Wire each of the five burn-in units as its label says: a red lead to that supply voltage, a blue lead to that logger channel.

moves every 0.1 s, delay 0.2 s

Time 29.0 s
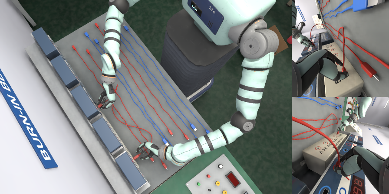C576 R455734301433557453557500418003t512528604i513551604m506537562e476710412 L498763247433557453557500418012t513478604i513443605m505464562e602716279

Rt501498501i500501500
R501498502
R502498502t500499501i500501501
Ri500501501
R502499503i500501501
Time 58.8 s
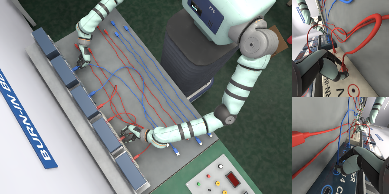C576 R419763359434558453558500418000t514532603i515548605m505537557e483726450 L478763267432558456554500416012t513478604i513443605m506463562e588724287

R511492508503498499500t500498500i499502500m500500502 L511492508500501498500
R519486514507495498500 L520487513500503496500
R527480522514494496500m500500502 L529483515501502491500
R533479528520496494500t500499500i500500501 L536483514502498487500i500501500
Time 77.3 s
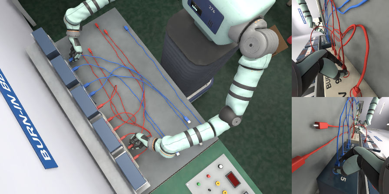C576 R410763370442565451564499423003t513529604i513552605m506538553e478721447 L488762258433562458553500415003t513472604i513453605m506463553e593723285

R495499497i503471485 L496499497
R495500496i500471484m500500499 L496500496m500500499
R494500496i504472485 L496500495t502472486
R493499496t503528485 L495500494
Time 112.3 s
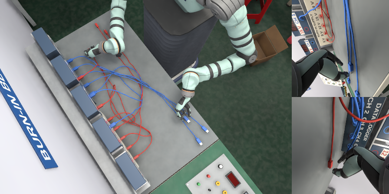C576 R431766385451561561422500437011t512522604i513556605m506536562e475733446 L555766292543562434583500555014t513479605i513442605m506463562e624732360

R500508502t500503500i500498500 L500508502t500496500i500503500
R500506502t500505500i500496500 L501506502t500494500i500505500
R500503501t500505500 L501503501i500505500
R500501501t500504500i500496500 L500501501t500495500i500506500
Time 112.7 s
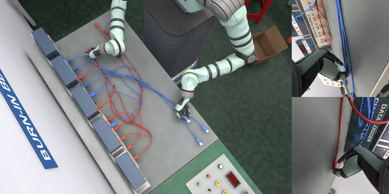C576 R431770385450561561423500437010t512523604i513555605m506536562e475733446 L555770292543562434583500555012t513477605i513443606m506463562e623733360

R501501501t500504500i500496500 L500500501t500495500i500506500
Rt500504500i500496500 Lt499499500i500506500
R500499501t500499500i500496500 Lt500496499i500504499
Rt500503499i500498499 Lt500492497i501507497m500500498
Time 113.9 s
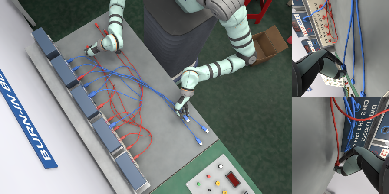C576 R431762385451565558426504433001t513530604i513549605m506537558e474733449 L552760291542561433585501553003t512472604i513449605m506463557e623732358

R498466500500479496500e477493518 L443471506499517501500m500500498
R498473500501478496500t501508498m500500498e475491519 L442474510499520501500
R498479501501478496500e476489519 L442476515500522502500
R498481501501478497500 L443477520501523502500m500499498
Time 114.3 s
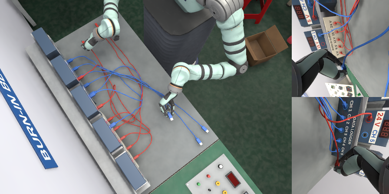C576 R430747384442568544447509416001t513530604i513550605m506537556e467731455 L529746292526561425594502534004t512472604i513449605m506463555e612733347

R497483500501478497500m500501498 L446477525501525502500
R497485500501478497500 L448478530501526502500
R497486500500479498500 L451481536501527501500
R497486500500479498500 L454483541502527501500
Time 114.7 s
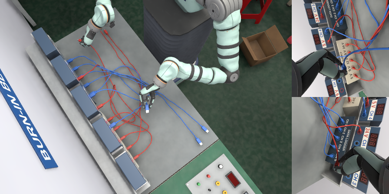C576 R429740383434570527474513404001t513529604i513550605m506537554e457726463 L506738300501562422600503504004t512472604i513449605m506462553e599730335

R496487500500479498500 L458486546502526501500
R496489500500478498500 L461489550502526501500
R496491499499478499500 L462493552502525501500
R495492499498479500500 L461496550502524501500
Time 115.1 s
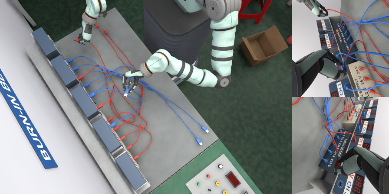C576 R427734381431572502511514402001t513529604i513550605m506538553e449719471 L483730320467563430592504461004t512472604i513450605m506462553e587725327

R494494499497480500500 L456499545502523501500
R494496498497480500500 L451501540502521500500
R492497497496481500500 L447502534502519499500
R490498495495483500500 L446503528502517499500
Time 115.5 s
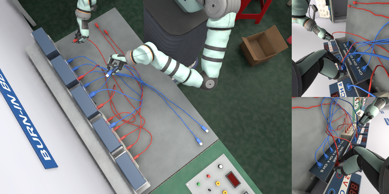C576 R425732380433572481538511408001t513529604i513550605m506538553e444713479 L466729338447564444576505435004t512472604i513450605m506462553e571723325

R486501492494487500500 L449503521501514499500e453486507
R482503489494491500500 L455503514500511499500e458486509
R483503489494495500500 L463504504500507499500e467487509
R485503490496498501500 L471504496
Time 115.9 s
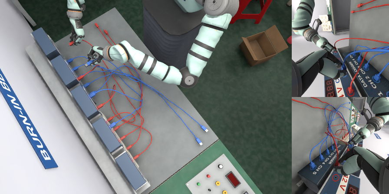C576 R419732376441570459561504421001t513529604i513550605m506538553e442710482 L440731352436566460556505417004t512472604i513450605m506462553e550717326

R490502492497500501500 L480503494
R494500494 L488502495500500500500
L495500497
hold
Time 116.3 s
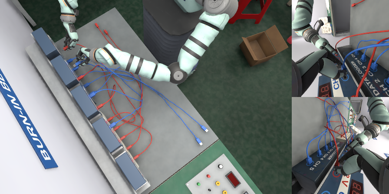C576 R413734371442567453563500422001t513529604i513550605m506538553e442710478 L428733351435566463552504415004t512472604i513450605m506462553e538712330

hold
R501499501
hold
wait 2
R502498499
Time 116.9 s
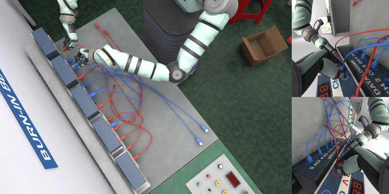C576 R412734371442567453563500422001t513529604i513550605m506538553e443710478 L427734350435566463552504415004t512472604i513450605m506462553e537711330

L502499500
R502498500
hold
hold
R499498499499499501500 L499499499499499501500
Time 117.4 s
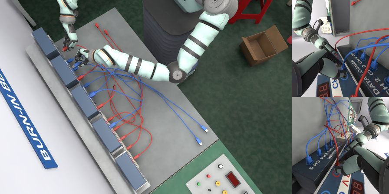C576 R412734371442567453563500422001t513529604i513550605m506538553e443710477 L427734350435566463552504415004t512472604i513450605m506462553e537711330

R497498498498499502500 L496499498498498502500
R497499498 L496498498498498501500t502491497i501508497
R498499498 L498498498
R498498498500500501500 L498498498
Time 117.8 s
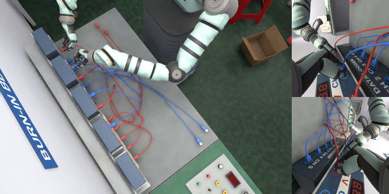C576 R411734370441565452563500423001t513529604i513550605m506538553e443711477 L426734349435565461554503416004t512472604i513450605m506462553e537712331

R497498498 L498498498
L499498499
hold
L499499499
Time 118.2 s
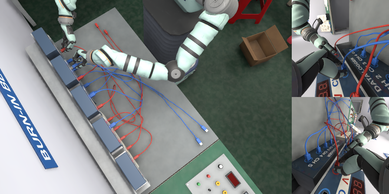C576 R410734369441565452563500423001t513529604i513549605m506538553e443710476 L425734348435565460554503416004t513472604i513449605m506462553e536711331

hold
hold
R499499499t501512496i502490497 L499500498t501488497i502511497
R498499498t502521491i503481492m500500501 L498500496t502479492i504520492m500500501
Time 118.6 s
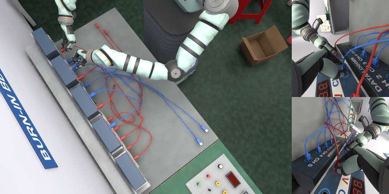C576 R410734369441565452563500423001t513529604i513549605m506538553e443710475 L425734348435565460554503416004t514472604i513449605m506462553e535711331

R497500498t504530485i506472485 L497500495t503470486i506529485
R496500497i504471484 L496500494i506530484
R495500496 L495501493
R494500496m500500499 L494501493m500500499
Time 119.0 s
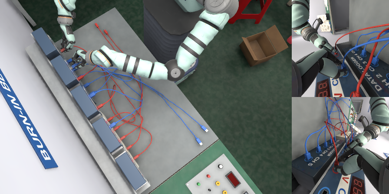C576 R409734369441565452563500423000t513531604i516549605m506538553e443710475 L424734348435565460554503416002t514470604i513449605m506462553e535711331

R494501496 L493501492t502472486
R493501495 L493501492
R492501495 L493502492
R492502496 L492502491
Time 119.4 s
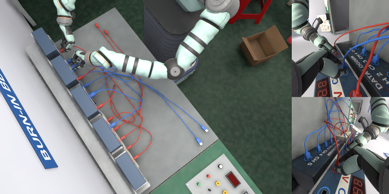C576 R409734368441565451564500423000t514531604i514549605m506538553e443710473 L423733347435565460554503416002t516469604i514449605m506462553e533710332

R494501497
L495502493
hold
hold
R498501500500500500500t501515494i502484494 L499502496t499485494i502516494
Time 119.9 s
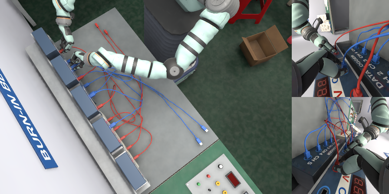C576 R408734368441565451564500423000t514532604i514549605m506538553e443710472 L422733346435565460554503416001t517469604i514449605m506462553e533709332

R501501502t499500500i500499500 L502502498t500499500i500501500
R501501502t500499500i500501500 L502502498t500501500i500499500
R501500501t501498500i501501500 L502501499t501502500i501499500
Rt501498500i500501499 Lt501503500i501500499
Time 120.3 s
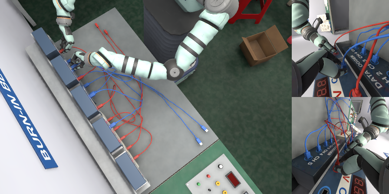C576 R408734368441565451564500423000t513531604i513551605m506538553e443710474 L423734346435565460554503416002t516469604i513447606m506462553e534710332

Rt501497500i500501499 L504498502t501503500i501499499
Rt500493500i500505499m500499504 L508499506498499502500t500503500
Ri500506500m500500505 L511499510496498504500i500499500
Ri500504500m500500505 L512499511495498504500t499503500i499500500m500501502
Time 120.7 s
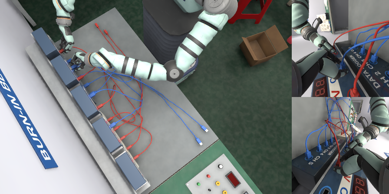C576 R408734368441565451564500423005t514528604i513554605m506538553e442710474 L423735346435564460554502416007t517473604i514444605m506462553e534710331

Rt499498501i499500501m499500505 L511500510496498504500t498503500m500500505
Rm499500504 L507500507497498503500t497502500m499500506
Rt499499500m500499504 L503498503499499501500m499500505
Lt498501500m500501504
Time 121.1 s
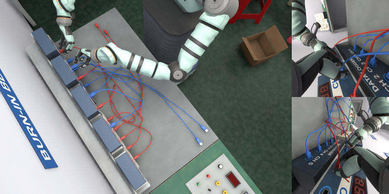C576 R408734368441565451564500423012t513523604i513558605m506537558e443710475 L427735350433558454557501418009t516475604i513444605m506463554e539716332

Lm500501503
Rm500500501 Lt499499501i500502500m500500503
L503499500t499497500i500504500
L503498499t499496500
Lt500496500i500504500m500500501
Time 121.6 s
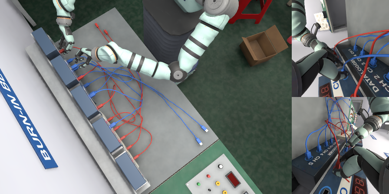C576 R408734368441565451564500423012t513522604i512557606m506536562e443710474 L428735350433557453557500418010t514477604i513444605m505464561e539717333

L501498500t500497500i500504500
L500499500t500497500i500504500
L499499499t499496500i500504500
L498498498
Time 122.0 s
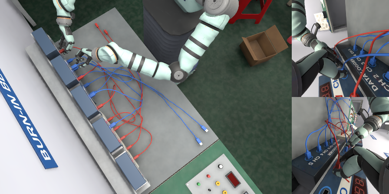C576 R408734368441565451564500423012t513522604i512557606m506536562e443710475 L428735350433557453557500418004t513472604i513449605m505463562e540717333

L497498497t500498499i500504499
L496498495t501493497i501509497m500500498
L494498493t502486495i503514494m500500497
L491499491t502485494i503514493
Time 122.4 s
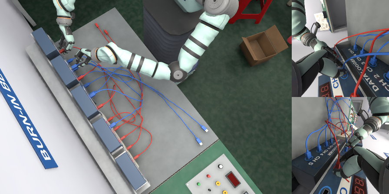C576 R408734369441565451564500423012t513522604i512557606m506536562e443710475 L427735350433558453557500418000t513470604i514453605m505463562e539716333

L490500489t501484494i502514493m500500497
L491500489m500500497
L493501491
L492500490m500500497
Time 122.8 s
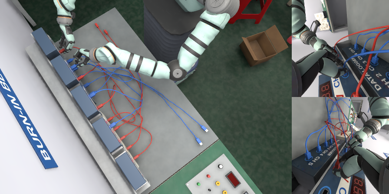C576 R409734369441564451564500423012t513522604i512557606m506536562e443710474 L426734349432557454557501418000t516468604i517454605m505463560e537715333

hold
hold
R500501499 L498500494t499486495i501515494m500500498
R501501500 L503500497t499492497i500509497m500500501
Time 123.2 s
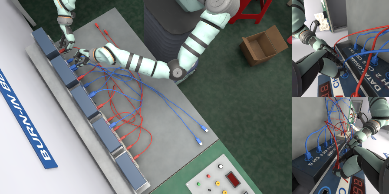C576 R409734369441564451564500423012t513522604i512557606m506536562e443710474 L426734349433558454557500418000t515468603i515454604m505463556e537714333

R502500501 L504499498t499502500i500499500m500501503
L503499499t499510501i499491500m500500506
R504497502 L503499499t499511501i499490500m500500505
R504497502 L505497501i499490500m500500504
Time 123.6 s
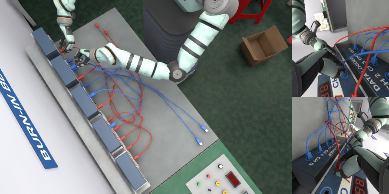C576 R408735369441565452564500423012t513522604i512557606m506536562e443710475 L426735349433558454557500418000t513468603i514453605m505464556e538715332

R506495504 L512492507500500502500i499495501m500500502
R509493506 L522487512501500503500t500501500i500499500
R513492508500501501500 L537486507503498506500
R515491510501501502500t500499500i500501499 L549488496505494509500t500501500
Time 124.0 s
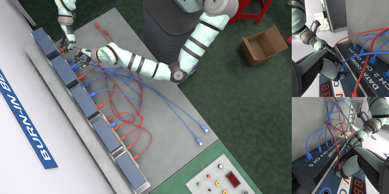C576 R410734369441565452564500423012t513522604i512557606m506536562e443710477 L428734349433557453557500418012t512477604i513443605m505464561e540717332

R515492513501504502500 L557491484505489509500m500500501
R514493517501507502500i500501500 L560494476504485506500e558528509
R511495522501511503500 L559497469502482504500e556524513
R508497525502514503500 L556499465502481503500
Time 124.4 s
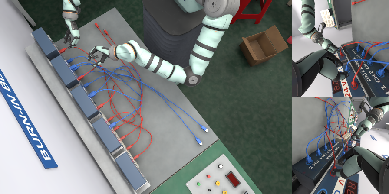C576 R415731374438564454561502421013t512521604i513557605m506536562e443711482 L448729349431552451564512424013t512478604i513443605m505464562e559726331

R505499525501515502500 L551500459501480502500
R503501525501515502500 L547501453501479501500
R503501525501515501500 L544503450501479501500
R503501525500515500500 L543505449501478500500
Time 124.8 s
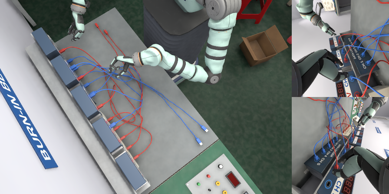C576 R419730385428562468545506411013t512521604i513558606m506536563e446715489 L472728333444551435581518444013t512479604i513443605m505464563e583733335

R502502525500515500500 L545507451501478499500
R501502525500516501500 L547509455501479499500
R501502524500516501500 L551511460501479499500
R501503524500515500500 L554512463502479498500e525505523
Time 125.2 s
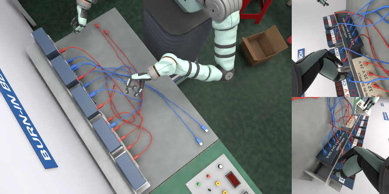C576 R419731396423562485524506403013t512521604i513558606m506536563e451721495 L492731311466553422594519472013t512479604i513443605m505464563e597734340

R500503524500514500500 L557514467502480497500
R500502523500514500500 L559515472502480497500
R501502521500513500500 L561515477502480497500
R500502520499512500500 L563515481502481497500
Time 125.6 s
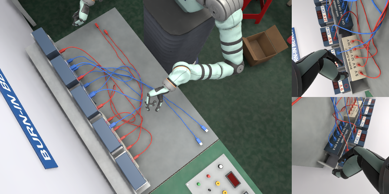C576 R419733408421561503501506400013t512521604i513558606m506536563e457726498 L516736294491556418598517501013t512479604i513443605m505464563e610735349

R500502519499511500500 L564516485503482497500
R501502517499510500500 L564517488503483497500
R500502516499509500500 L563518490503483497500
R500501514499507501500 L561519491503483497500
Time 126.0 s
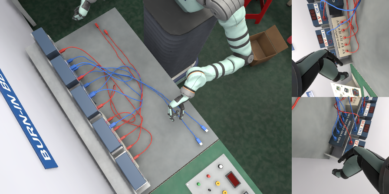C576 R419734416423562515485505401013t512521604i513558606m506536563e462730500 L539742286512559420596514525013t512479604i513443605m505464563e622734360

R500501512499506501500 L553521490503484497500
R500500511499506500500 L542524490503485497500
R500500510499505500500 L526528493503489497500
R500500508499503501500 L511529497502493496500
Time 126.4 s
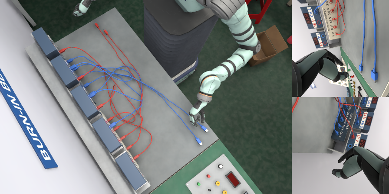C576 R419735422425562523473503404013t512521604i513558606m506536563e466733502 L566751282533561428588509547013t512479604i513443605m505464563e629732370

R500500506499502501500 L503524500502495496500
R501500505499501501500 L500516501501496497500
R501500504 L500507501501497498500
hold
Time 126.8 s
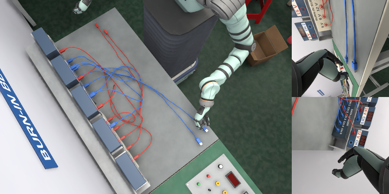C576 R419736426426562527467501406013t512521604i513558606m506536563e468734504 L576764279547562437580502560013t512479604i513443605m505464563e625736374

L501499500500500500500
hold
L500498501
hold
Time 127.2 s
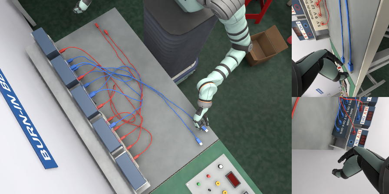C576 R419736427426561527466500406013t512521604i513558606m506536563e468734505 L576766279549561438578500562013t512479604i513443605m505464563e623737374

hold
R500498501
L500498500
hold
R500499501
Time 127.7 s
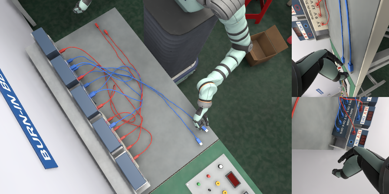C576 R419736427426561527466500406013t512521604i513558606m506536563e468734505 L576766279549561438578500562013t512479604i513443605m505464563e623737374

L501498501
hold
L500500501
L500504501500499500500
L501507501
L501508501
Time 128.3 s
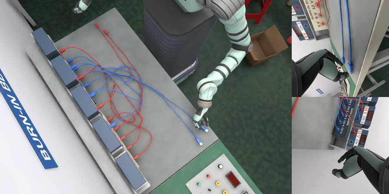C576 R419736427426561527466500406013t512521604i513558606m506536563e468734505 L576766279549561438578500562013t512479604i513443605m505464563e622737374

L500507501t501495500i500503500
L500505501
L501503501t500496500i500503500
L501501501t500496500i500503500
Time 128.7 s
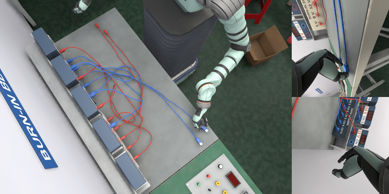C576 R419736427426561527466500406013t512521604i513558606m506536563e468734505 L576770279550561439578500563012t512478604i513443605m505464563e621738375

L500500501i500503500
Lt500496500i500503500
Lt500501500i500504500
Lt500499500i500501500
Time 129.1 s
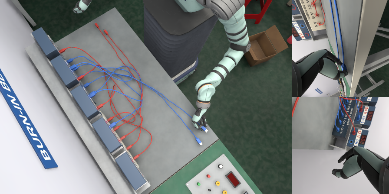C576 R419736427426561527466500406013t512521604i513558606m506536563e468734505 L576771280550561439578500563006t513473604i513447605m505464563e621739375

Lt501495499i501504499m500500499
L501491501499499502500t501490497i501507497m500500497
L501478501498500504500t501490497i501508497
L496466502498502505500t501490497i501508497m500500497
L487457505498504506500i501508498m500500497
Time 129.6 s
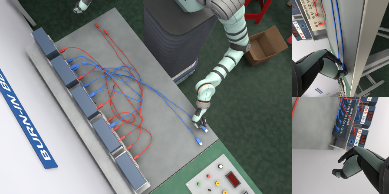C576 R419736427426561527466500406013t512521604i513558606m506536563e468734505 L576770280549562439577501563004t513472604i513449605m505464562e621739375

L471458509498508506500e504496488
L454466511497512505500m500500497
L443473511497514505500
L439477511498515505500m500500497
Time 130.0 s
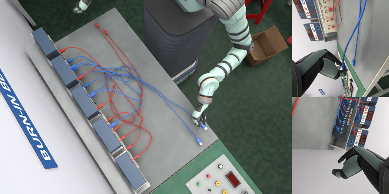C576 R419736427426561527466500406013t512521604i513558606m506536563e468734505 L569754282540564434581509558003t513472604i513448605m506464558e624737373

L438481512498516504500
L439482513498517504500t501492498m500500498
L440483516499517505500
R501498501 L441483521499518505500
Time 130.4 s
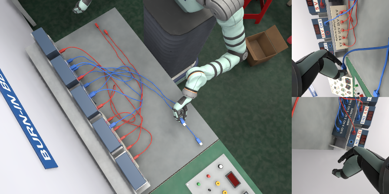C576 R419736427426561527466500406013t512521604i513558606m506536563e468734505 L542744286520563425591517538003t513472604i513448605m506463555e615739363

L442483525499519504500m500499499
L444484529499519503500
L446486534499519503500
L449486538499520503500
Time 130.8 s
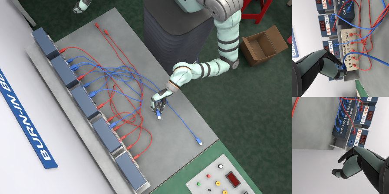C576 R419736427426561527466500406013t512521604i513558606m506536563e468734505 L515737295496562422597523513003t513472604i513449605m506463554e604740354

L453487543500520503500
L456488547500520503500
L459489550500520502500
L463491553500519501500
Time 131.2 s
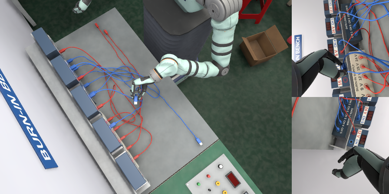C576 R419736427426561527466500406013t512521604i513558606m506536563e468734505 L492732311472560425595526485004t513472604i513449605m506463553e592740347

L466493556500518501500
L469495558500518501500
L468496558500518500500
L465498556500517499500
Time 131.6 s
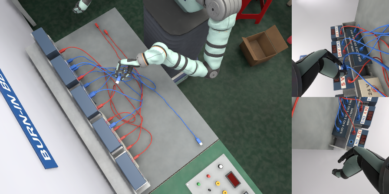C576 R419736427426561527466500406013t512521604i513558606m506536563e468734505 L474728334451559436587528459004t513472604i513449605m506463553e580740345

L459500551499516499500
L452501545499515498500
L448502541499514497500
L446502538498514497500
